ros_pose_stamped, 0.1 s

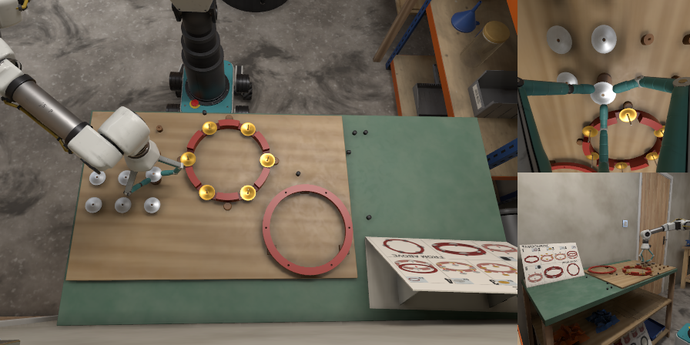R 572 -85 45, 1 0 -100, -87 50 0, 36, tips 0 -24 167, 21 12 166, -22 13 167. Base. Camera 898 151 1020, -33 5 -94, 0 100 6
pose: {position: {x: 0.5725, y: -0.0853, z: 0.0448}, orientation: {x: -0.500, y: 0.866, z: 0.000, w: 0.003}}
gripper: {position: 0.0356}
thumb: {thumb_x: 0.0000, thumb_y: -0.0237, thumb_z: 0.1665}
index: {index_x: 0.0207, index_y: 0.0116, index_z: 0.1665}
middle: {middle_x: -0.0218, middle_y: 0.0126, middle_z: 0.1667}
base: {forward: 0.0000, left: 0.0000, turn_left: 0.000}

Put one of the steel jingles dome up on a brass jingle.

pose: {position: {x: 0.5790, y: -0.0360, z: 0.0566}, orientation: {x: -0.504, y: 0.864, z: -0.001, w: -0.001}}
gripper: {position: 0.0206}
thumb: {thumb_x: 0.0000, thumb_y: -0.0215, thumb_z: 0.1658}
index: {index_x: 0.0186, index_y: 0.0108, index_z: 0.1654}
middle: {middle_x: -0.0180, middle_y: 0.0099, middle_z: 0.1650}
